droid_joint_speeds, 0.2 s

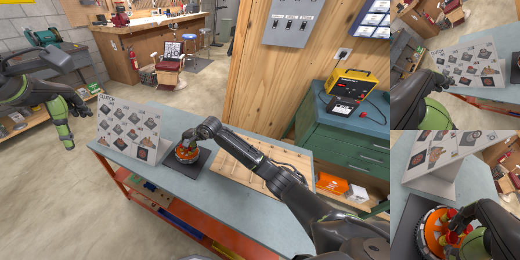R joints 43 24 -43 90 38 -72 12, 562 -98 113, 0 -1 -100, 87 49 0, 24, tips 15 28 124, 24 67 125, 6 66 125, -10 42 60, -21 39 55. L joints 103 53 -66 122 81 -101 65, 424 193 426, 0 -1 -100, -100 0 0, 96, tips 15 12 123, 21 -106 124, 4 -106 125, -13 -107 122, -28 -104 102. Torso joints 462. Base. Camera 105 -18 657, 72 -17 -67, -22 -97 0

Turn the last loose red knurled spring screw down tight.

[0.38, 0.07, -0.11, -0.75, 1.67, 0.13, -2.47, 0.76, 0.000, 0.000, 0.000, 0.000, 0.000, 0.000, 0.000, 0.000, 0.000, 0.000, 0.001, 0.008, -0.002, -0.001, 0.008, 0.00, 0.00, 0.00, 0.00, 0.00, 0.00, 0.00, 0.00, 0.000, 0.000, 0.000, 0.000, 0.000, 0.000, 0.000, 0.000, 0.000, 0.000, 0.000, 0.000, 0.000, 0.000, 0.000, 0.000, 0.000, 0.000, 0.00]
